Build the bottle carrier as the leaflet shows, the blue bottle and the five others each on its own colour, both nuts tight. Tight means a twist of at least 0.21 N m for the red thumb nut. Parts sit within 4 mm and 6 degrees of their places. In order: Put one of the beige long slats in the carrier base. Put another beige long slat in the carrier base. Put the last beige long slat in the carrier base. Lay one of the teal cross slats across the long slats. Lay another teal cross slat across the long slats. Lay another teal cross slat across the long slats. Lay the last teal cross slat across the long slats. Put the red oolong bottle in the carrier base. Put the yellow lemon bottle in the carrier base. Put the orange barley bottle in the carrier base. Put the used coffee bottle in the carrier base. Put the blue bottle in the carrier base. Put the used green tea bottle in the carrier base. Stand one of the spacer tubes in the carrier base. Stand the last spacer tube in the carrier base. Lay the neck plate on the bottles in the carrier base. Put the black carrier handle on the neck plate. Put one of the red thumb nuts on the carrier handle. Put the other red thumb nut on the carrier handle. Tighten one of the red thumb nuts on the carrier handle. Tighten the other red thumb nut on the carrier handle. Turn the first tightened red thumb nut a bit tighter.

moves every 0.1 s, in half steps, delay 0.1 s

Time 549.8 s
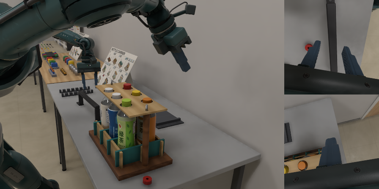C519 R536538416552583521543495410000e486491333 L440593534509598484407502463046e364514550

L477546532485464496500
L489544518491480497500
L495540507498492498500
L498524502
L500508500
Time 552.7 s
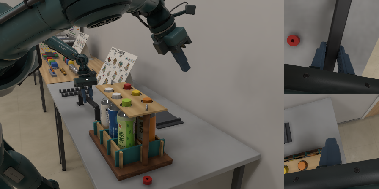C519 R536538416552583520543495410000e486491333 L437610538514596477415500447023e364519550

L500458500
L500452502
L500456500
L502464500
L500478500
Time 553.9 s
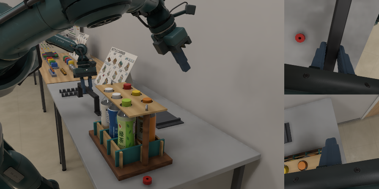C519 R536538416552583520543495410000e486491333 L437596537514596478415500448023e358517549

L496420440500502500500
L496414417
L494418402500502502500
L492424392
L493430388498504500500e527470502
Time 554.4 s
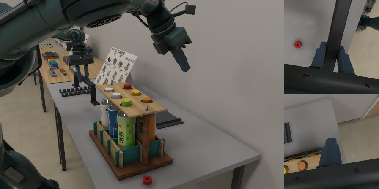C519 R536538416552583520543495410000e486491333 L435576518513597479414501449023e355514548

L497432385
L505434386
L517436386
L534440387500502500500
L553444392
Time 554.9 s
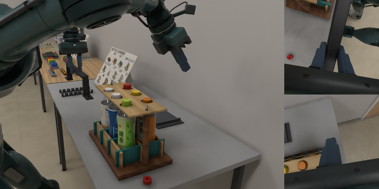C519 R536538416552583520543495410000e486491333 L436559489513597479413501450023e374501548

L570448399498502500500e631430462
L589454414e627440448
L605460426498502500500e622456441
L617470438e613474436
L623476445498502498500e603486434
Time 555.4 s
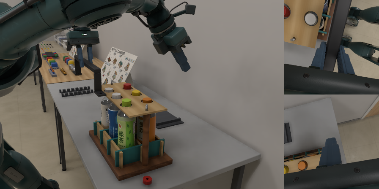C519 R536538416552583520543495410000e486491333 L457547466511597479412500452023e406487535

L626480451498502498500e594494432
L622484455500502498500
L605494462500502498500
L584504470
L552518483499502496500
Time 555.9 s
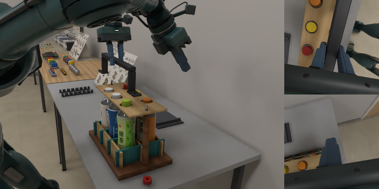C519 R536538416552583520543495410000e486491333 L485544455510597478411499454023e427488518

L523528494
L506522499
L502508502500500500500
R500500500 L502500500
hold
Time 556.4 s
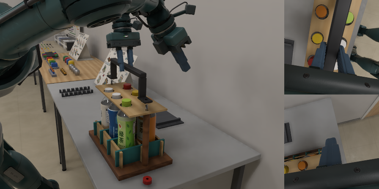C519 R536538416552583520543495410000e486491333 L490548453512597478411500454023e429490517

hold
hold
L502508500498500500500
L504518501
L502522502498500500500
L500520500
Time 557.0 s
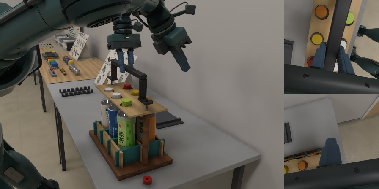C519 R536538416552583520543495410000e486491333 L491550453511597477411499454023e430492517

hold
L500504500
hold
hold
L500506500
L500512500
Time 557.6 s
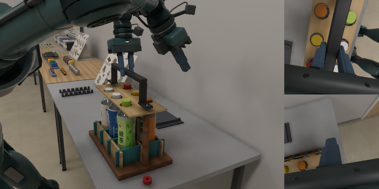C519 R536538416552583520543495410000e486491333 L491552453511597477411499454023e430493518

L500516500
L500514500
L500510500
L500508500
hold
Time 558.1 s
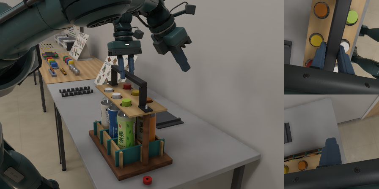C519 R536538416552583521543495410000e486491333 L491555453511597478411500454023e431493517

hold
L500502500
L500498500
L500500500
L500502500
L500506500498500498500
L500508500
hold
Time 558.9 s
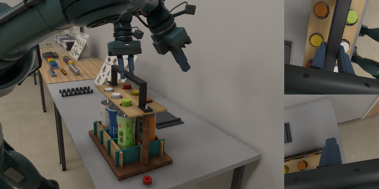C519 R536538416552583521543495410000e486491333 L491555453511597478411500454023e431494517

hold
L500500500
L500494500498500500500
hold
hold
L500502500500500498500
